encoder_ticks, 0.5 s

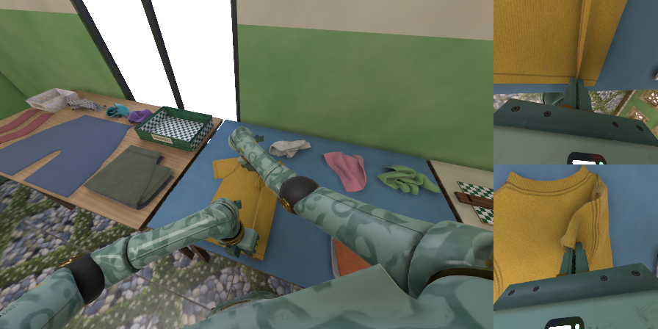R joints 54 -7 -18 41 122 129 3, 555 -193 809, -13 -40 -91, -53 -75 40, 3. L joints 46 13 -80 105 84 -99 -99, 274 -58 807, -19 -28 -94, -51 -79 34, 2. Torso joints 344. Base. Head -14 49. Camera 140 -19 1378, 64 -16 -75, -25 -97 0
2660,1963,1843,2519,3431,3512,2081,3,2570,2199,1138,3242,3008,922,919,2,344,0,0,2048,1886,2602

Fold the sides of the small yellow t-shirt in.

2685,1942,1863,2451,3446,3434,2137,5,2567,2202,1141,3231,3011,928,905,4,344,0,0,2048,1885,2602
